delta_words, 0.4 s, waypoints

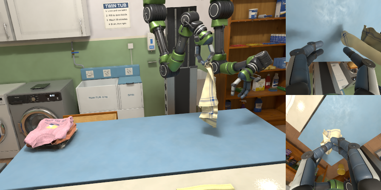R 303 177 1038, 1 99 -15, -81 10 58, 0, tips 0 -9 143, 12 1 146, -12 2 146. L 513 382 1099, -36 93 -4, -86 -35 -37, 51, tips 0 34 145, 12 -33 146, -12 -33 146. Base. Camera 1458, -2 31 95, 100 6 0

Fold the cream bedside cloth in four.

R right 6 up 31 away 7 tipnear 3 ccw 2 open 1t500522488i500481489m500480489 L right 11 down 12 away 14 tipnear 2 cw 3 tipleft 7 open 1t500500500i500500500m500500500 B500500500
